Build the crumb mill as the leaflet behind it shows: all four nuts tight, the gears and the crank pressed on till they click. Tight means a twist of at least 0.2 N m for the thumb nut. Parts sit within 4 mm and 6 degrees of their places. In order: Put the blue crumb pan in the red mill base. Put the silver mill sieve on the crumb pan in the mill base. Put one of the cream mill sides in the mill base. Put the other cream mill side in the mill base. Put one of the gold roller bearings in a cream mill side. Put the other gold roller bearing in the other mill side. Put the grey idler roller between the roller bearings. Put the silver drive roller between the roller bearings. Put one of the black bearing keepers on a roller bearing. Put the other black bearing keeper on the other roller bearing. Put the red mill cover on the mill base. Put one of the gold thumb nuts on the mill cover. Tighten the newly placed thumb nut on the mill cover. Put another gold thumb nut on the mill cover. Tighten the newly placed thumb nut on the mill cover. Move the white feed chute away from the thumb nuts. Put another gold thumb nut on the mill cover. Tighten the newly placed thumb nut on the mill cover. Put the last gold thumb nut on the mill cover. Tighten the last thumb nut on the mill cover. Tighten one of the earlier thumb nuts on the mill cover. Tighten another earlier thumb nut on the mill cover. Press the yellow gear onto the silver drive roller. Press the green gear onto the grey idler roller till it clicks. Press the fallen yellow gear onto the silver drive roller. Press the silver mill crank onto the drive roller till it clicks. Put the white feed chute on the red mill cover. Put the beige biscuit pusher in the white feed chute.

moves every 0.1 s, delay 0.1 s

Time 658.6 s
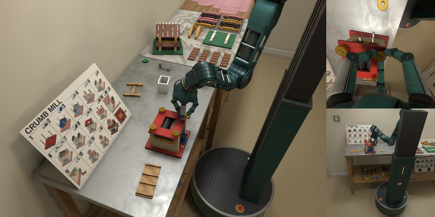C543 R523674428500600500581500442024t500480653i517510654m482510653e581647457

R500500500501459500500t500498500i501501499m498501500
R500500500500453500500t500497500i502501500m497501500
R500500501499451500500t500501500i498499500m505497500
R500500501499452500500t500501500i499499500m505497500
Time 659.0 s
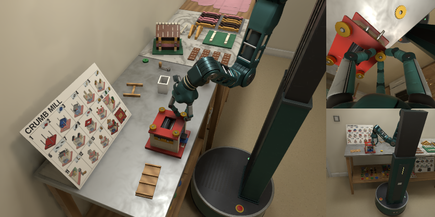C543 R524674428501600500599499514026t500478653i518510653m482510653e586649464

hold
R500500500500512500500t500503499i496498498m503498498
R500500500500539500500t500507497i491495495m508495495
R499500500500548501500t500509496i488493494m511494494
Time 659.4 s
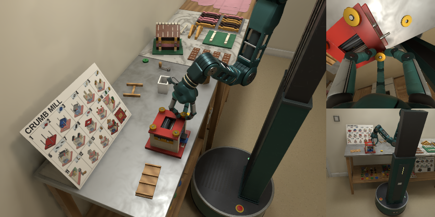C543 R524674428501600500600499501023t500479653i517510652m483510653e586649464

R499500500500549501500t500510496i488493494m512493494
R500499500500549500500t500510496i487492494m513493493
R499499500500537500500t500505498i494496497m507496497
Rt500499500i501500500m500500501
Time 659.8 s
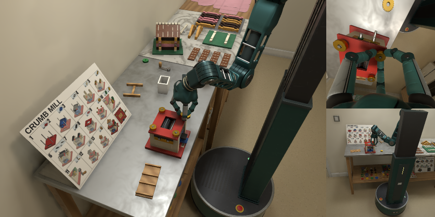C543 R524674428500600500579500439022t500480652i516509652m483510652e580647457

R499499500501492500500i501501500m499501500
R500499501501471499500t500498500i501501500m498501500
R500500501500458499500t500498500i501501499m498501499
R500500501500453500500t500497500i502501500m498501500
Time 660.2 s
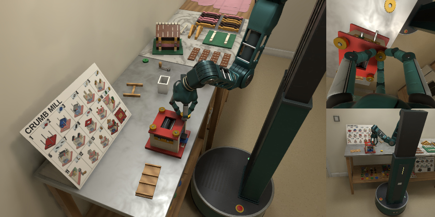C543 R523674428501600501597499478027t500478652i519511652m481511653e583648460

R500500500499452500500t500504500i496498500m501500500
R500500500499451500500i496498500m501500500
R500500500499473501500
R500500500500512501500t500501499i497498499m503498499
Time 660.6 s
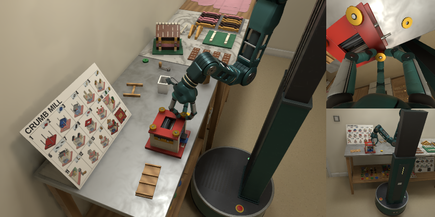C543 R523674428500600500597500526025t500480653i517510653m481511653e587649466

R501500500500540500500t500505497i493496496m509495496
R501500499500549500500t500508496i490494494m512493494
R500500499500549500500t500509496i489494494m512493494
R499500500500549500500t500510496i488493494m512493494
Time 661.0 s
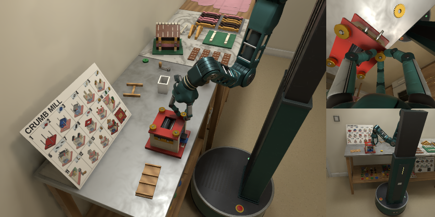C543 R524674428500600500593500464021t500481652i516509652m483510652e583648460

R499499500500538500500m512493494
R499499499501518500500
hold
hold
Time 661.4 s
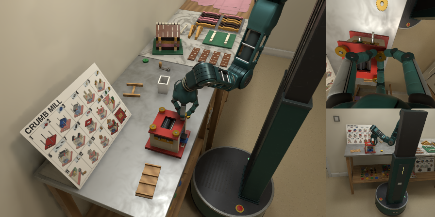C543 R524674428500600500576500435021t500481652i516509652m483510652e580646456

R499499500500498500500t500507497i491494496m509495496
R499500499500493500500t500502499i497498499m503498499
R499500499500478500500t500499500i501500500m499500500
R500500500500464500500t500499500
